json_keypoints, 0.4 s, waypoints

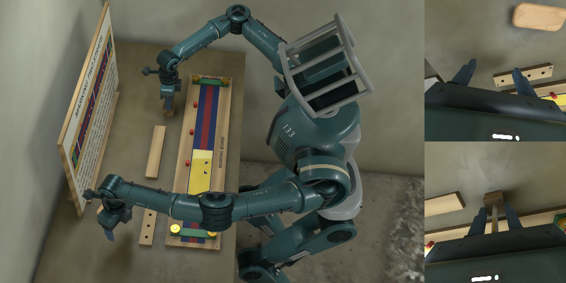R 489 -291 860, -1 0 -100, -8 -100 0, 37. L 611 240 876, -1 0 -100, -53 -85 0, 76. Base. Camera 398 1006 2262, -4 -62 -78, -100 0 5
{"right": {"points": [489.3, -290.2, 980.3, 490.8, -262.0, 860.2, 486.4, -319.2, 860.4]}, "left": {"points": [611.4, 239.3, 996.3, 585.1, 199.1, 876.3, 636.4, 280.4, 876.3]}, "base": [0.0, 0.0, 0.000]}

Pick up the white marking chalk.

{"right": {"points": [491.9, -290.2, 979.6, 492.4, -280.6, 859.5, 490.8, -300.8, 859.6]}, "left": {"points": [610.8, 239.2, 996.1, 584.7, 199.2, 876.0, 636.2, 280.4, 876.2]}, "base": [-0.1, 0.0, 0.000]}
